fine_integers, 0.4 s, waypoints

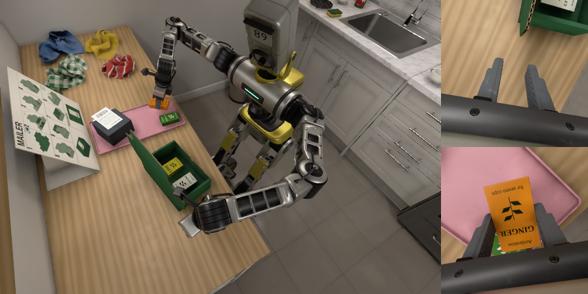R 341 -340 77, 16 -19 -97, -76 -65 0, 51. L 571 220 179, 0 -37 -93, -100 1 0, 30. Base. Camera 700 410 864, -43 -39 -81, -75 66 7
34075,-34043,7677,27456,-12537,3410,5076,57139,22035,17939,20066,-20196,3854,3031,0,0,0

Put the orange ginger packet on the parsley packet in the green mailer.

42036,-19722,11101,29576,-7749,3631,4840,57155,22079,17873,20061,-20189,3858,3031,0,2,1
